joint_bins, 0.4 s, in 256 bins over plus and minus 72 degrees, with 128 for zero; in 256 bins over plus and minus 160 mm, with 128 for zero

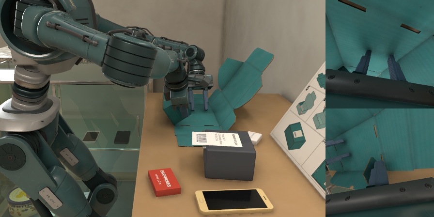R joints 76 49 -95 118 66 -53 84, 431 -92 873, 27 41 -87, -10 -89 -45, 0. L joints 66 32 -79 82 92 -62 134, 513 61 838, 2 -51 -86, 100 3 0, 40. Torso joints 383. Base. Camera 260 -1001 1204, 10 94 -32, 99 -11 1

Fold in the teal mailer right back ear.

134 128 123 117 114 119 124 1 128 128 128 128 128 128 128 93 129 128 128 128
